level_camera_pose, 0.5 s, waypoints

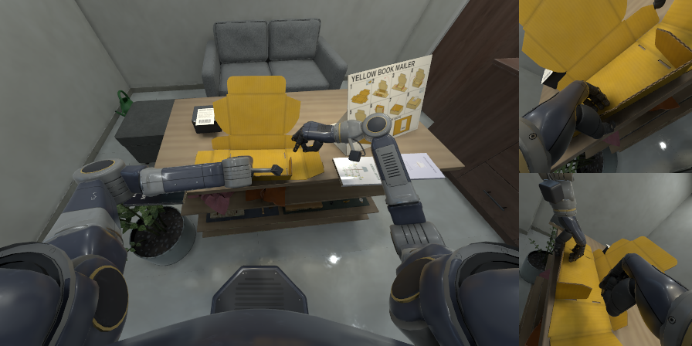R 130 448 422, -42 90 15, -85 -44 30, 0, tips 21 44 80, 18 48 125, 6 44 74, -10 40 66, -22 39 60. L -42 536 361, 1 100 3, 4 3 -100, 32, tips 15 -23 124, 21 -70 125, 4 -70 125, -13 -71 122, -28 -72 109. Base. Head 0 54. Camera 553, 0 81 58, 100 0 0
R532612355458590515415456530000t500500500i500500500m500500500r500500500l500500500 L490634340501600503504503400032t500500500i500500500m500500500r500500500l500500500 B500500500 E500500

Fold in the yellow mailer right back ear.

R551617383459585532432448552000i500501501m501499500r500501500l501500501 L490637339500600500503500400032i499503500m501496502
